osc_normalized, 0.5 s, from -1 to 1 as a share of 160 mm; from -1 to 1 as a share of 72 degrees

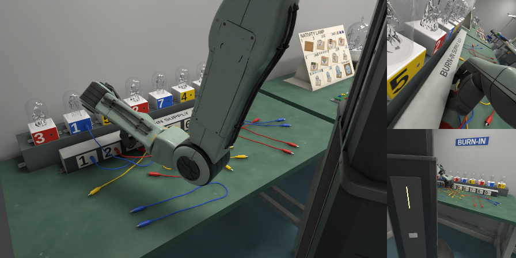R 488 -227 26, 13 -9 -99, -55 -83 0, 9, tips 22 36 129, 23 77 130, 8 52 85, -13 48 78. Base. Camera 9 427 554, 34 -79 -51, -92 -39 0

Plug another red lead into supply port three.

[-0.037, 0.018, 0.049, 0.000, 0.000, 0.000, 0.80, -0.003, 0.008, -0.004, 0.002, -0.006, -0.003, 0.000, 0.003, 0.023, 0.000, 0.000, 0.000, 0.000, 0.000, 0.000]
